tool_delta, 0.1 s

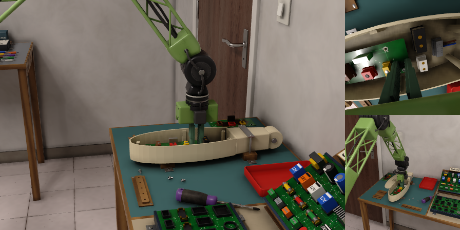R 69 577 1233, 0 100 0, 98 0 20, 12. Base. Camera 1414, 0 36 93, 100 0 0

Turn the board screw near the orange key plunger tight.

R485496500499500500499
